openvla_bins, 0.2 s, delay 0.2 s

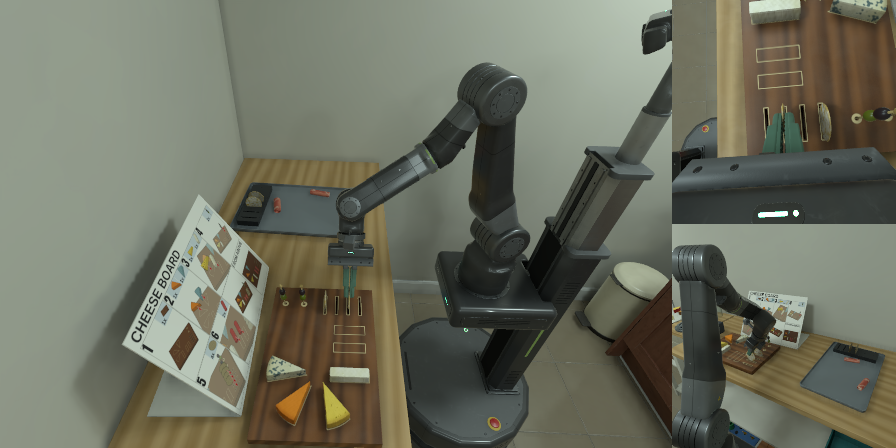R 33 171 907, -3 99 14, -100 -3 0, 3. Base. Camera 782, 2 -77 -63

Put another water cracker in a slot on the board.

128 130 130 128 128 128 14 128 128 128
